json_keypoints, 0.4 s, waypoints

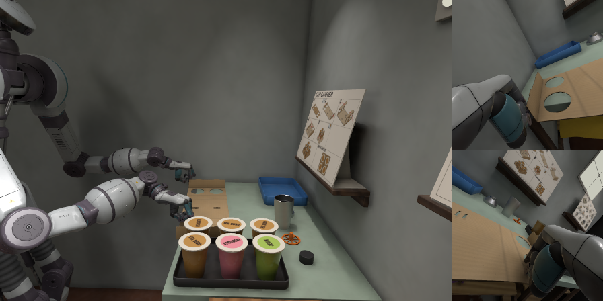R 675 -33 810, 35 -27 -90, 80 -41 44, 0, tips 30 55 100, 24 72 157, 8 54 93. L 646 424 825, 34 6 -94, -87 -36 -34, 0, tips 30 -53 100, 27 -55 152, 8 -55 93. Base. Camera 764 -991 1335, 6 97 -22, 100 -6 2
{"right": {"points": [632.4, -0.7, 917.6, 666.9, -28.7, 805.7, 682.9, -37.0, 814.4], "thumb": [29.5, 55.0, 99.6], "index": [23.8, 72.1, 156.7], "middle": [8.2, 54.4, 93.4]}, "left": {"points": [604.9, 416.8, 937.8, 637.5, 420.6, 821.9, 654.8, 427.9, 828.7], "thumb": [29.5, -52.9, 100.4], "index": [26.6, -54.8, 151.9], "middle": [8.2, -54.7, 93.4]}, "base": [0.0, 0.0, 0.000]}

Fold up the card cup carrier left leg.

{"right": {"points": [643.3, -10.1, 901.3, 674.7, -34.7, 787.7, 691.5, -42.1, 795.7], "thumb": [29.7, 54.3, 99.9], "index": [29.5, 42.7, 145.5], "middle": [8.1, 54.1, 93.8]}, "left": {"points": [606.6, 420.1, 958.3, 642.2, 423.0, 843.3, 659.2, 430.6, 850.4], "thumb": [30.2, -54.6, 100.1], "index": [27.6, -49.0, 150.0], "middle": [8.2, -54.7, 93.3]}, "base": [-0.2, 0.2, 0.001]}
